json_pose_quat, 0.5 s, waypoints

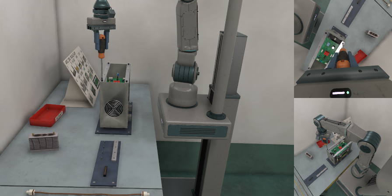R 453 111 403, 0 0 -100, 79 61 0, 31. Base. Camera 320 1250 639, -6 -92 -38, -100 4 6
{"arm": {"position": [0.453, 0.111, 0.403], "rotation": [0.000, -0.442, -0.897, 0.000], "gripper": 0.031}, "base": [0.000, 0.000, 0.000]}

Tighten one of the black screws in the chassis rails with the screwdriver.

{"arm": {"position": [0.453, 0.111, 0.402], "rotation": [0.001, -0.543, -0.840, -0.001], "gripper": 0.022}}
